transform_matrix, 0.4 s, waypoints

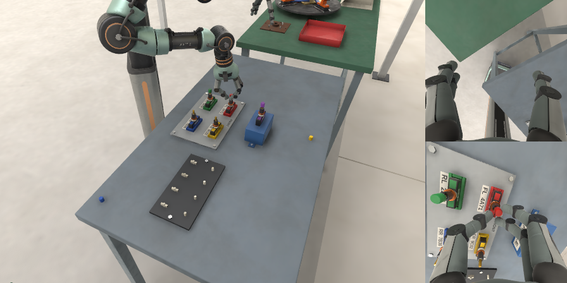R 205 -259 907, 18 4 -98, 94 -29 16, 8, tips 0 -14 145, 12 17 147, -12 4 143. L 509 258 994, 0 0 -100, 31 -95 0, 126, tips 0 75 145, 12 -74 147, -12 -74 147. Base. Camera -38 -1091 1512, 15 70 -70, 98 -21 0
right matrix: 0.282 0.943 0.179 0.205 0.955 -0.293 0.043 -0.259 0.093 0.159 -0.983 0.907; gripper: 0.008; thumb: 0.000 -0.014 0.145; index: 0.012 0.017 0.147; middle: -0.012 0.004 0.143
left matrix: 0.949 0.314 0.003 0.509 0.314 -0.949 0.000 0.258 0.003 0.001 -1.000 0.994; gripper: 0.126; thumb: 0.000 0.075 0.145; index: 0.012 -0.074 0.147; middle: -0.012 -0.074 0.147
base: 0.000 0.000 0.000

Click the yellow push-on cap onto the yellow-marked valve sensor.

right matrix: 0.283 0.943 0.175 0.205 0.955 -0.294 0.042 -0.260 0.091 0.155 -0.984 0.907; gripper: 0.018; thumb: 0.000 -0.018 0.146; index: 0.012 0.018 0.147; middle: -0.012 0.016 0.146
left matrix: 0.949 0.314 0.001 0.509 0.314 -0.949 -0.007 0.259 -0.002 0.007 -1.000 0.994
